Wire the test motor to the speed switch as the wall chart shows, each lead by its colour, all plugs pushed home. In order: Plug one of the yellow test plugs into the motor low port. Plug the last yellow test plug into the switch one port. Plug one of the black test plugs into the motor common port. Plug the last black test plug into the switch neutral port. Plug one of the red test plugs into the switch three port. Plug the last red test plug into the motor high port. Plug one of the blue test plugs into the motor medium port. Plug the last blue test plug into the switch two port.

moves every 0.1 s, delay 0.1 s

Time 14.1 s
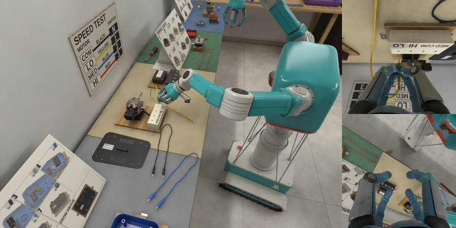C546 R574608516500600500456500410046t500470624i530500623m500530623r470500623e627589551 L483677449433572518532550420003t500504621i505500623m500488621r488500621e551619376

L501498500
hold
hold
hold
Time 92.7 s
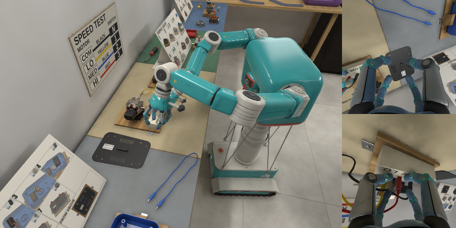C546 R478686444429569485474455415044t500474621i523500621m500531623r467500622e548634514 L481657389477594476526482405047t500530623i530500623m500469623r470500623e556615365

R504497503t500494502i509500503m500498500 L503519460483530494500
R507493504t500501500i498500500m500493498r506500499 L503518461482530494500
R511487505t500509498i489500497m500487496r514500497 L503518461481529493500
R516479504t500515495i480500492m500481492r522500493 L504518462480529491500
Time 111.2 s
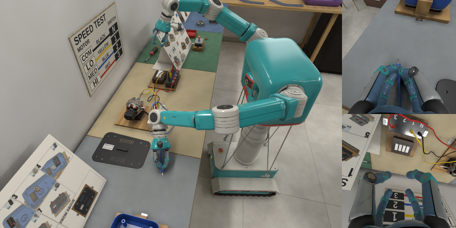C546 R478638528468595504432480429046t500470623i530500623m500529623r470500623e555607561 L485695365505568427433449447000t500501621i507500623m500487621r488500621e546635375

L501472500m500520488
L501482500500499500500i477500484
L501492500
hold
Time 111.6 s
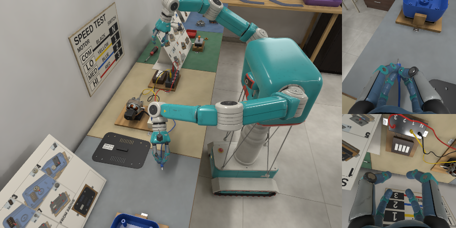C546 R478638528468595504432480429046t500470623i530500623m500529623r470500623e555607561 L485687365506569427433449446000t500501621i507500623m500487621r488500621e547631374

hold
L502486514506499506500
L503474530513497511500
L505473544515496513500m501520488e506479497
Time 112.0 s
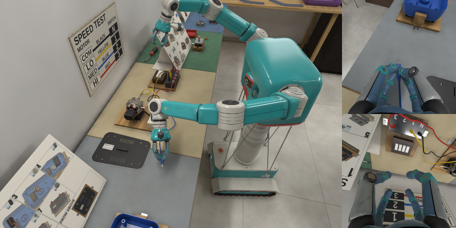C546 R478638528468595504432480429046t500470623i530500623m500529623r470500623e555607561 L485683369503573432437448442000t500501621i507500623m500487621r488500621e547629373

L506480552515496512500m501520488e503483503
L505485557514496511500m501520488e500488508
L506487558514496510500m501520488
L506487558514496509500m501520488
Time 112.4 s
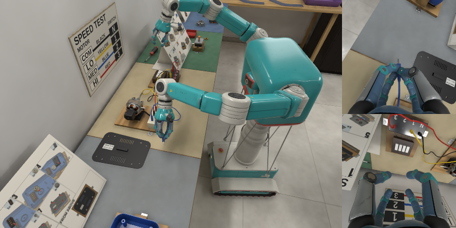C546 R478638528468595504432480429046t500470623i530500623m500529623r470500623e555607561 L487676392492586449449452428000t500501621i507500623m500487621r488500621e549622374

L506488557514496508500m501520488r518499490
L506490559514496508500m501520488r518499490
L506491559514495508500m501520487r518499489e495494520
L506491559513495508500m501520488r518499489
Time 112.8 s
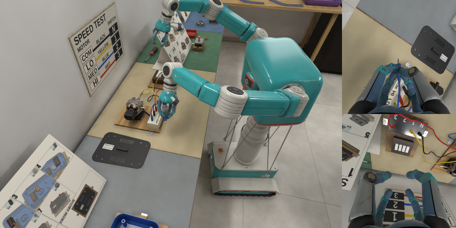C546 R478638528468595504432480429046t500470623i530500623m500529623r470500623e555607561 L490672418483593467460463416000t500501621i507500623m500487622r488500621e547620380

L506491559513496508500m501520488r518499489
L506493560514496507500m501520488r518499489
L506493558514496507500m501520488r518499489
L506494559514496507500m501520488r518499489e496501525
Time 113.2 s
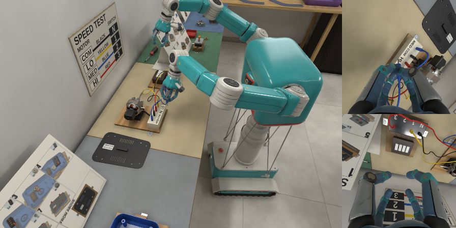C546 R478638528468595504432480429046t500470623i530500623m500529623r470500623e555607561 L492669445475595484469477408000t500501621i507500623m500487622r488500621e545619390

L506494559514496507500m501520488r518499489e497499527
L506494559514496506500m501520488r518499489e498501528
L506495559515496506500m501520488r518499489e498503529
L506497559515496506500m501520488r518499489e499505529
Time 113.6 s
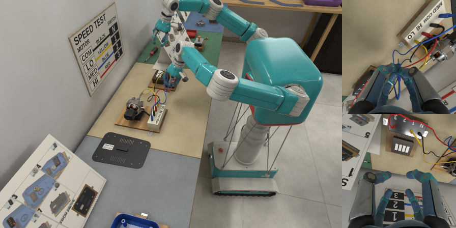C546 R478638528468595504432480429046t500470623i530500623m500529623r470500623e555607561 L494667471466594502477494403000t500501621i507500623m500487622r488500621e544619402

L506496559515496506500m501520488r518499489e500507530
L506498559516496505500m501520488r518498489e501508532
L506500558517496505500t500486490i476500482m501521486r519498487e502509530
L506501558517496506500t500484489i473500479m501524483r522498485e504510529
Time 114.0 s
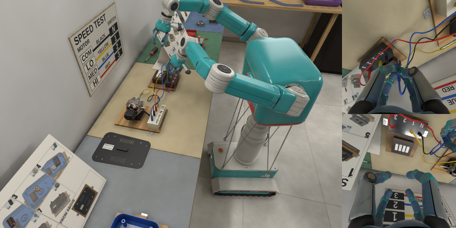C546 R478638528468595504432480429046t500470623i530500623m500529623r470500623e555607561 L496667497458588521483515403000t500501621i507500623m500487622r488500621e544622415

L506504556518496506500t500483487i471500476m501527481r525498482e504513528
L505512547519496506500t500482486i469500474m501528479r526498481e501518520
L504519535518497505500m502528479r526498481e498521509
L504526519512498503500m502528479r525498481e498520502
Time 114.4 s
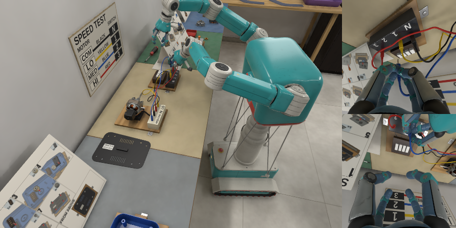C546 R478638528468595504432480429046t500470623i530500623m500529623r470500623e555606561 L498671520449576540487539409000t500500621i507500623m500487622r488500621e545627427

L503527506t500484488i472500478m502525482r522498484
L502516501t500488492i477500484m502520488r517498489
L500505499m502520487r517498489
Lm502520487r517498489
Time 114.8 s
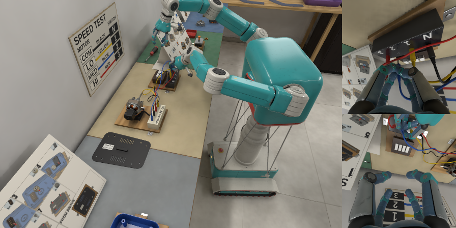C546 R478638528468595504432480429046t500470623i530500623m500529623r470500623e555606561 L499680523447572545487545412000t500500621i507500623m500487622r488500621e544634429

Lm502520487r518498489
L501499499m502520487r518498489
L503502497499500500500m502520487r518498489
L504506496498500501500m502520487r518498489
L503505497m502520487r518498489
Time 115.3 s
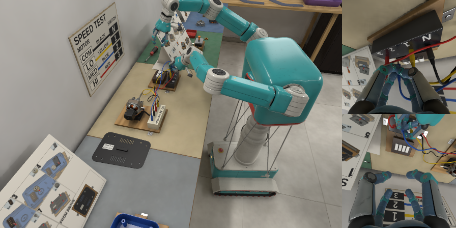C546 R478638528468595504432480429046t500470623i530500623m500529623r470500623e555606561 L499681522447572544487544411000t500500621i507500623m500487622r488500621e544635428

L501503499r519500488
L500502501
L500501502
L499500502
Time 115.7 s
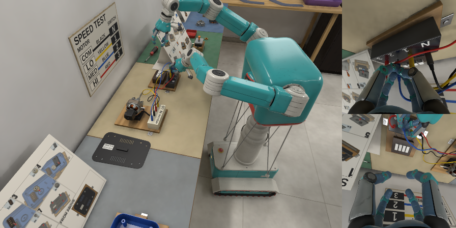C546 R478638528468595504432480429046t500470623i530500623m500529623r470500623e555606561 L499683522446572544487544411000t500500621i507500623m500487622r488500621e544635428

L499500501
L501502500
L502503499t500487490i475500482m500522486r520500487
Lt500485488i473500479m500524483r523500484
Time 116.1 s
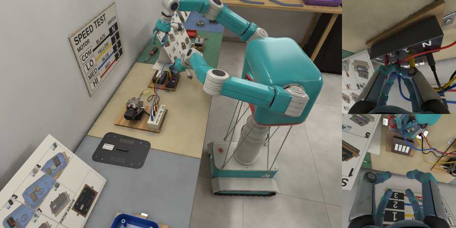C546 R478638528468595504432480429046t500470623i530500623m500529623r470500623e555606561 L499683523446572544487544411000t500500621i507500623m500487622r488500621e544636429

L501501500t500483487i470500476m500527481r525500482
Lt500482486i469500474m500528479r526500480
hold
hold
L501503500
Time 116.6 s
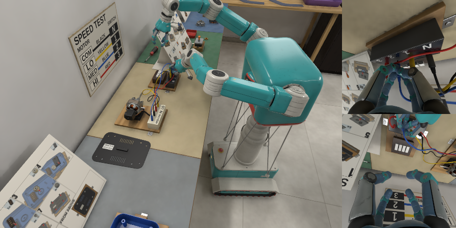C546 R478638528468595504432480429046t500470623i530500623m500529623r470500623e555606561 L499684522446572544487544411000t500500621i507500623m500487622r488500621e544636428

L501506500
L501508500
L501509500
L501510500
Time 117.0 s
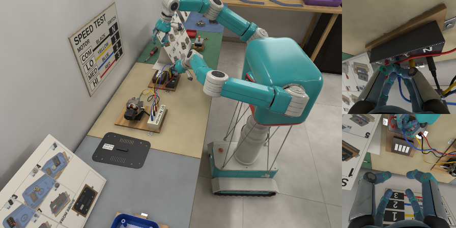C546 R478638528468595504432480429046t500470623i530500623m500529623r470500623e555606561 L499686522446572544487544411000t500500620i507500623m500487622r488500621e544637428

L501511500
hold
L501508500
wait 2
L501504500t500487489i473500478m500525482r522500483
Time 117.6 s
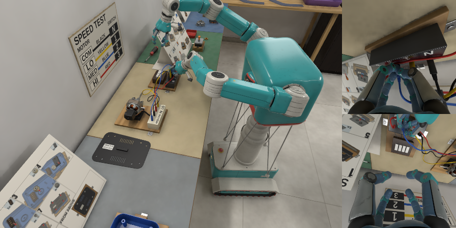C546 R478638528468595504432480429046t500470623i530500623m500529623r470500623e555607561 L499687522445571544486544411000t500499620i507500623m500486622r489500621e544638428

L501501500t500504498i491500491m500510493r508500494
Lt500523503i514500499m500491500r489500501
L501500500t500528504i523500501m500484502r482500503
L501499500t500522503i525500502m500482502r479500503
